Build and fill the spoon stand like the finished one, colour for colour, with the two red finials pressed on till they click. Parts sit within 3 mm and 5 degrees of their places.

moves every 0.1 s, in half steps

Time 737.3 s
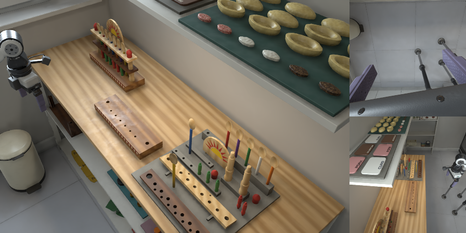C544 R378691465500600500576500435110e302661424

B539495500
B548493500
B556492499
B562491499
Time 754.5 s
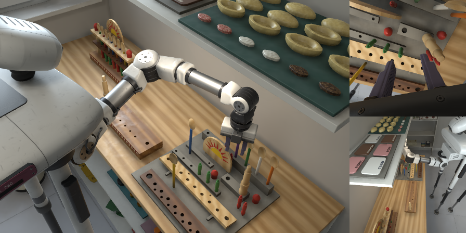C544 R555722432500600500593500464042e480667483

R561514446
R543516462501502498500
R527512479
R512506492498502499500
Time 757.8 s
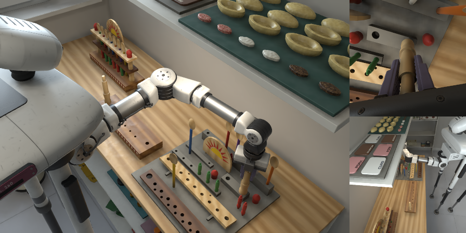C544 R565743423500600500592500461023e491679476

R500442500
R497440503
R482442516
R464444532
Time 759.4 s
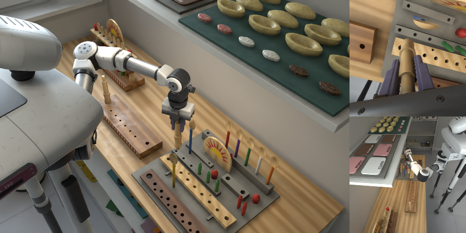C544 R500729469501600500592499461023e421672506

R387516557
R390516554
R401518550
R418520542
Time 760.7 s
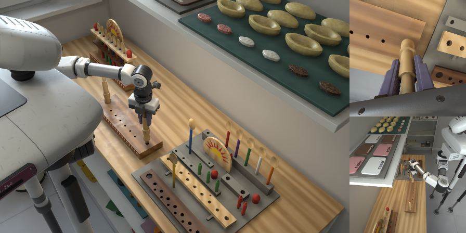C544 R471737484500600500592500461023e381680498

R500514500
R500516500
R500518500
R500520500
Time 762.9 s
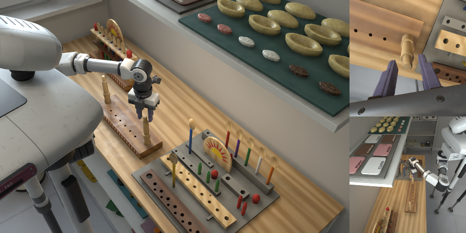C544 R471728484500600500592500461035e382677497

R518438484500498500497
R541456466
R567482444500496500500
R585504428500494500500
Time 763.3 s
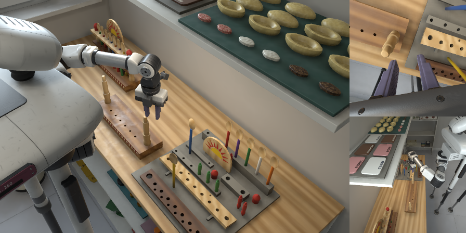C544 R481721475500600500593500464032e392670500

R593520419500492500500
R596528418500492500500
R598530419500492500500
R598532419498492499500
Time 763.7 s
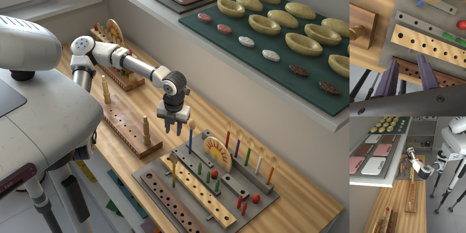C544 R502726458499600500595501469032e420665504

R598532419499490497500
R596534418501490498500
R596534418501490498500
R596534418501490498500
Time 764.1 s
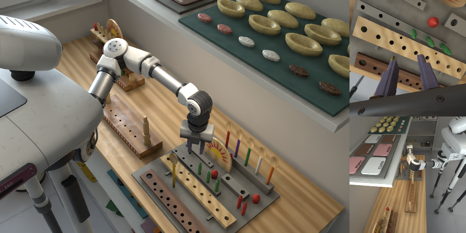C544 R522733441500600500597501476032e449665500

R598534419499490497500
R597534421498490499500
R595536420498490499500
R595536420501492498500
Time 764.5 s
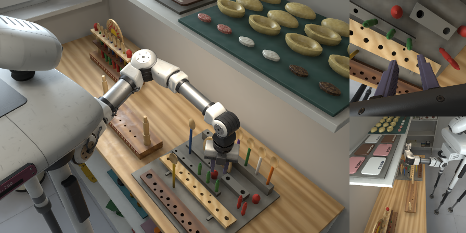C544 R542740424500600500599500483032e474669488

R590536426501494498500
R580536435501494498500
R562534449
R546530466
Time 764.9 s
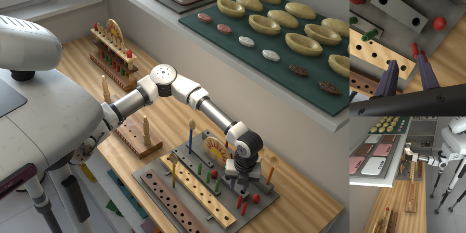C544 R557747412500600501599500486032e491674474

R528522482498498499500
R512510492
R503502499
hold
hold
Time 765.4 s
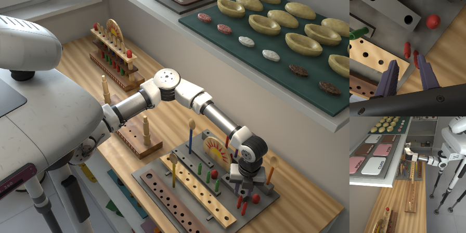C544 R559749410500600500599500487032e494677471

R499516502
R499534502501500498500
R499552502
R500560500
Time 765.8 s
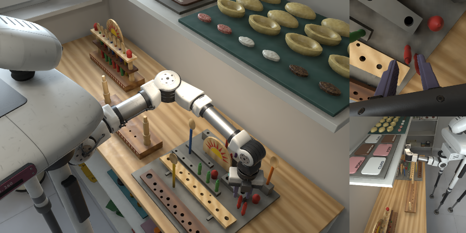C544 R559755410501600500599499487032e494680471

R502558501
R500546500
R500528500
R500514500
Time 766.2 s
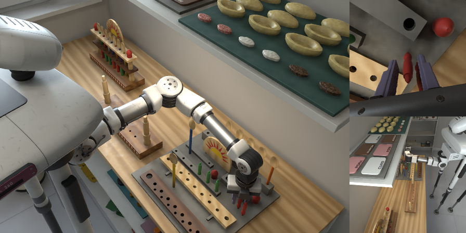C544 R559765410501600500599499487032e495685471

R500506500
hold
hold
R500500500500500500468
hold
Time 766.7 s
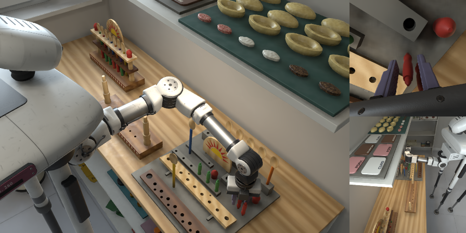C544 R559766410501600500599499487032e495685471

hold
hold
hold
hold
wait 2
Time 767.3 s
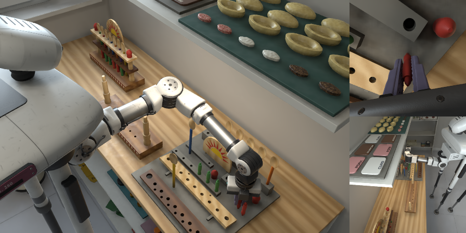C544 R559766410501600500599499487014e495685471

R500480500
R500458500
R500444500
R499442502
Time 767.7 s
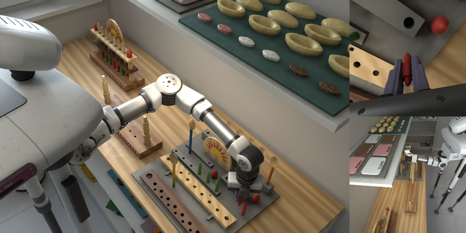C544 R559759410501600500599499487014e495681471

R494438508
R486438518
R469442541
R450448568499498502500
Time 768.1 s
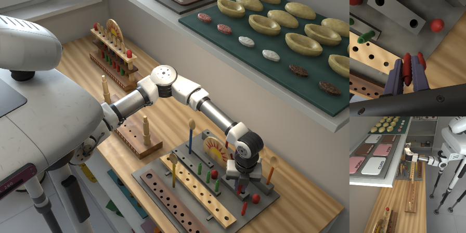C544 R556746414501600500599499487014e490674476

R435460587499496502500
R424474595502496501500e409468571
R418486595502496501500e402474568
R415492593499494502500e395478563
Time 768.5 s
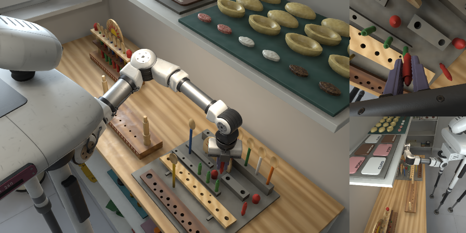C544 R541740433501600501599499490014e471668490

R414496591499494502500e391488558
R413498592500494500500
R413498592
R414498591499494502500
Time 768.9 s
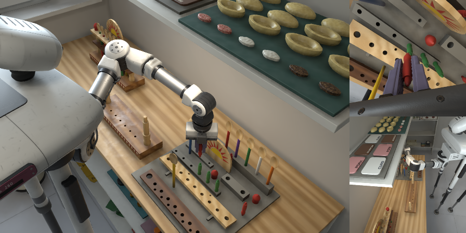C544 R522739452502600500600498493014e446666501

R412500590501494503500
R412502590501494503500
R412504590500494500500
R412508590500494500500
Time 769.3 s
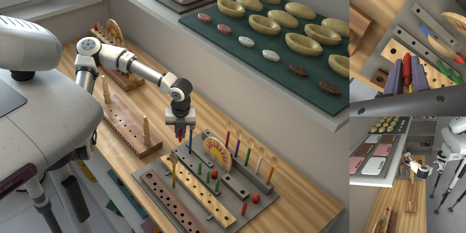C544 R504739471501600500600499498014e420666504

R412512590501492503500
R413516588501492503500
R411518587500494500500
R408516584500494500500
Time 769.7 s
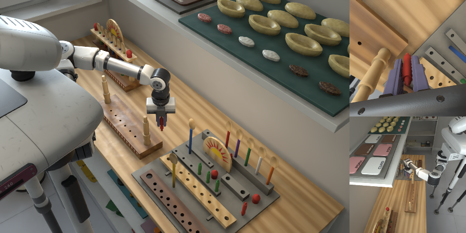C544 R485742489501600500600499503014e395669501

R405516580500494500500
R403516579502494501500
R403518579502494501500
R402518577501494503500
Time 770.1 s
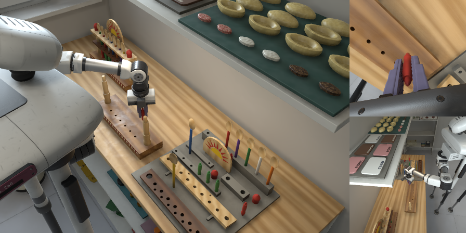C544 R464746506501600500600499507014e375672492

R402518577499496502500
R402516577500496500500
R402518577500496500500
R406520574502496501500
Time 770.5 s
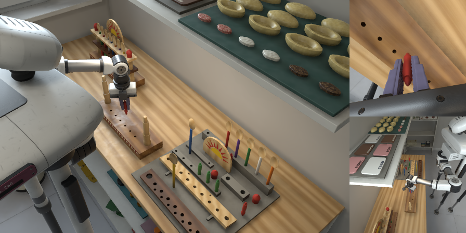C544 R444749522501600500599499510014e362676483

R415522567502496501500
R426522557
R446520542500498500500
R464518528
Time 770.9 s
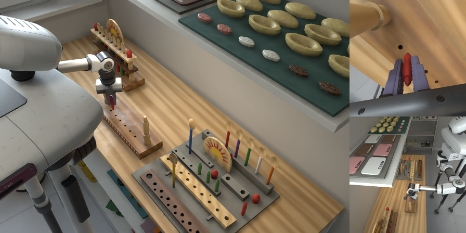C544 R428754534501600500599499512014e357679479

R483512514
hold
R500500500
hold
hold
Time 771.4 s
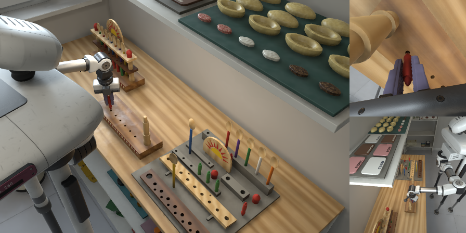C544 R425755536501600500599499512014e357680478

R500504500502498501500
R501510498
R501514498
R500514500
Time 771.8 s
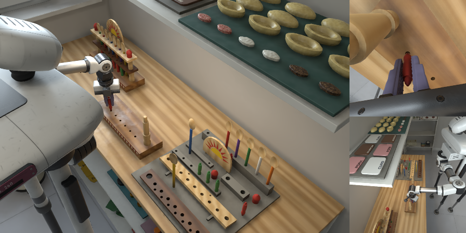C544 R426757535500600501599500513014e356680479

R500516500
R500516500
R500516500
R500514500
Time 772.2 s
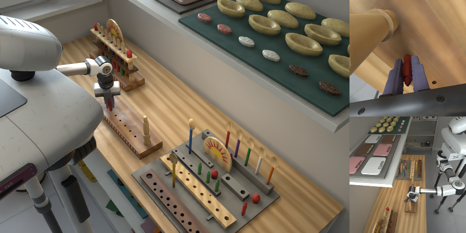C544 R426760535500600501599500513014e357682479

R500510500
hold
hold
R500502500500500500512
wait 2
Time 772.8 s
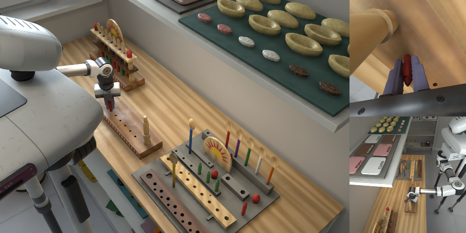C544 R425761535500600501599500513014e357683479

hold
hold
hold
R500496500
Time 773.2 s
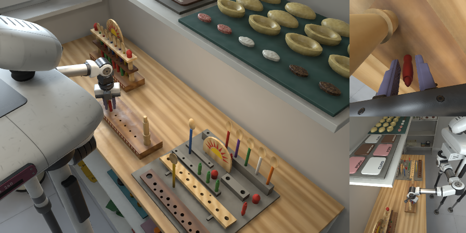C544 R425762535500600501599500513026e357683479

R500478500
R500456500
R500438500
R501430498
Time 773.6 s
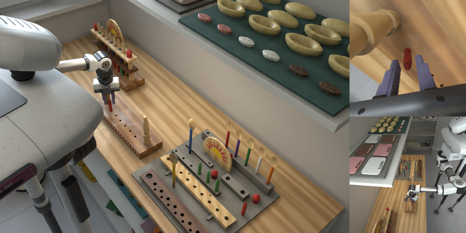C544 R426752535500600501599500513026e356679478

R510428493
R523432482499502502507
R552448462499504502500
R581470442498504499500
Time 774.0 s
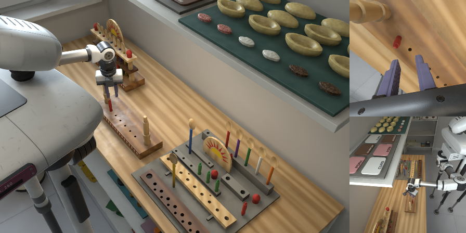C544 R433739530500600501599500512027e358671478

R595486429498506499500
R601494425500506500500
R602496423500506500500
R602498423498508499500
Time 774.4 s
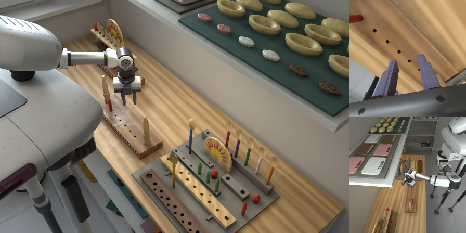C544 R454738514499600501600500507033e367668485

R600500424498508499500
R600500424500508500500
R600500422500508500500
R599500420499510497500
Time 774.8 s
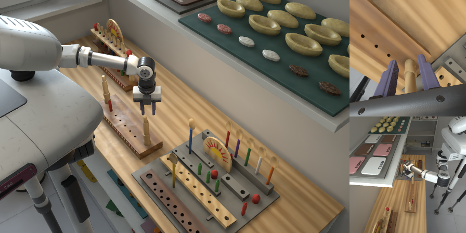C544 R476738498499600501600501501033e384665495

R595502415499510497500
R589502413498508499500
R586502409500508500500
R585502407500508500500
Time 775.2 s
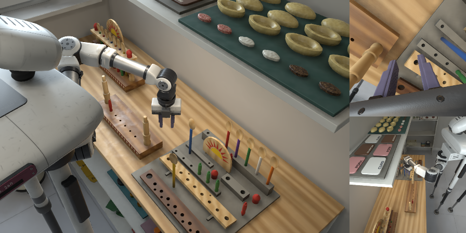C544 R495738480500600501600500495033e406664502

R584506406500508500500
R583512408498508499500
R583520408499508497500
R581526411499506497500
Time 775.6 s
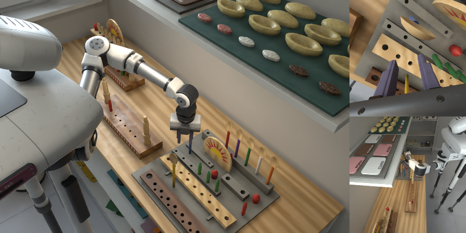C544 R512742460500600500599500489033e431665503

R571530420500504500500
R561532433500504500500
R544528452
R530522467
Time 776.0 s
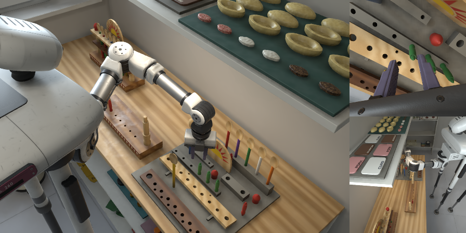C544 R524748448500600500599500487033e452668500

R514512484
R504504495
R500500500
hold
R500502500
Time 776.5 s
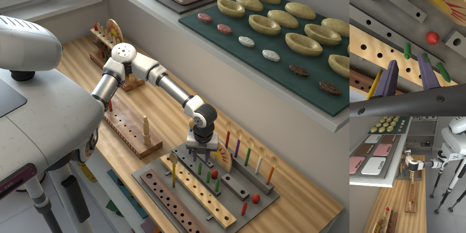C544 R525749446500600500599500487033e454669499

R500516500498502499500
R498532499
R498550499
R500560500
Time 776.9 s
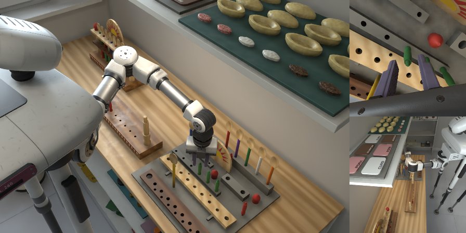C544 R525757446500600499599500486033e455672500

R500556500
R500544500
R500528500
R500514500
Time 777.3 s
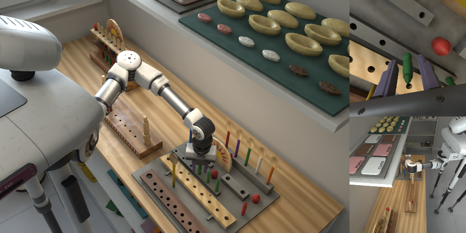C544 R525765446500600499599500486033e457678500

R500506500
hold
hold
R500500500500500500467
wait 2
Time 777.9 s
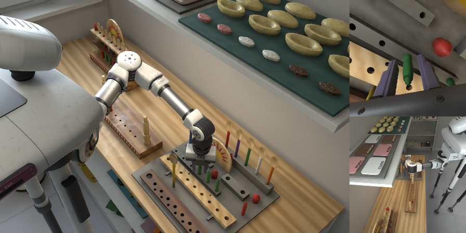C544 R525765446500600499599500486032e457678500

hold
hold
hold
hold
hold
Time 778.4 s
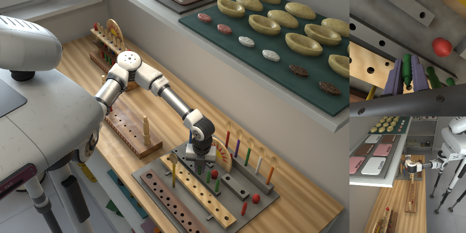C544 R525765446500600499599500486014e457678500

R500480500
R500460500
R498446504
R492440507
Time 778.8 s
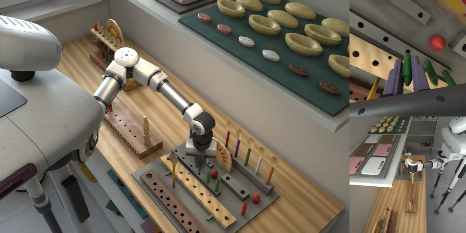C544 R525757447501600500599499486014e456674500

R474434524
R452434544
R432442564
R420452576
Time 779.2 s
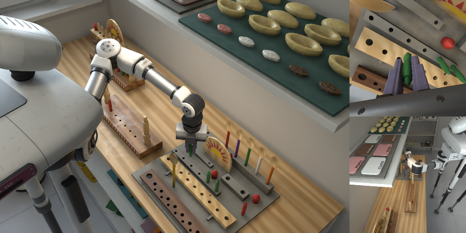C544 R514744457501600499599499486014e441667503

R417464583
R417476588
R418488590
R418498595e385498488
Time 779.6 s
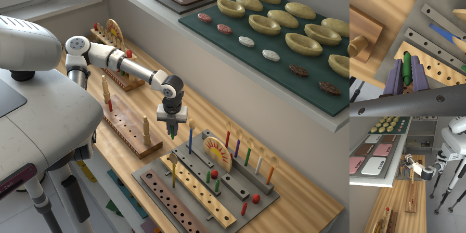C544 R496739475501600499599499486014e414665503

R420506596
R419510593
R413514588
R409518582
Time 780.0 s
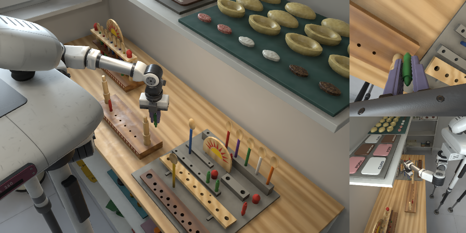C544 R478742494501600499599499486014e391667499

R405520576
R402520572
R400522571
R400522571
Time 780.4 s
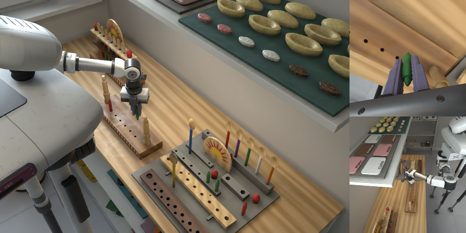C544 R457746509501600499599499486014e372671490

R403524570
R406528568
R416528561
R429528551
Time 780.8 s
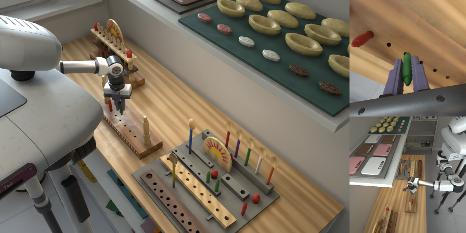C544 R438752522501600499599499486014e360675481

R448524538
R464520526
R482512512
hold
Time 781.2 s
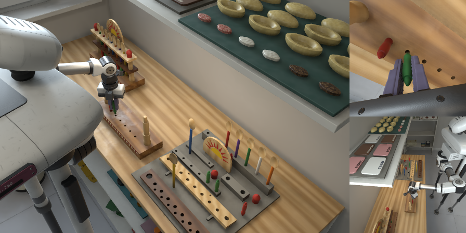C544 R432755527500600500599499486014e357677479

R500500500
hold
R500500500
R500506500502498501500
R500510500
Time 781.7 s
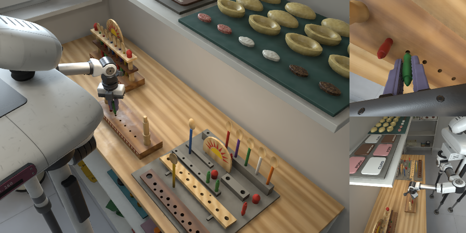C544 R432756527500600500599500487014e357677479

R500514500
R500514500
R500514500
R502516501
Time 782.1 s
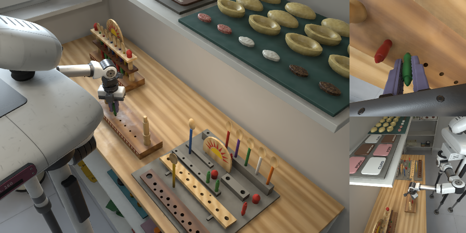C544 R432759527500600500599500487014e357679479

R500516500
R500516500
hold
hold
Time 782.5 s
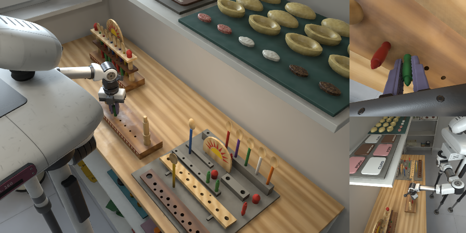C544 R432762527500600500599500487014e358680480

R500500500
hold
R500500500500500500512
hold
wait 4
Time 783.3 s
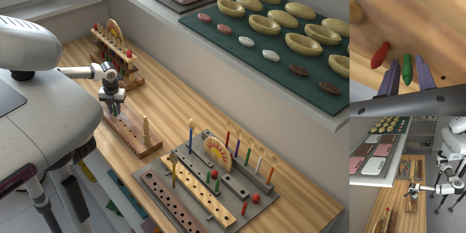C544 R432761527500600500599500487026e358680480

R500496500
R500478500
R500458500
R500440500
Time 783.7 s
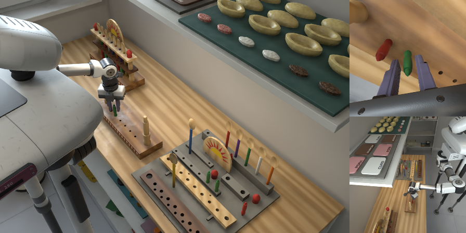C544 R432756527500600501599500487026e357678479

R503430499
R510426491
R526432481500500500507
R555450461
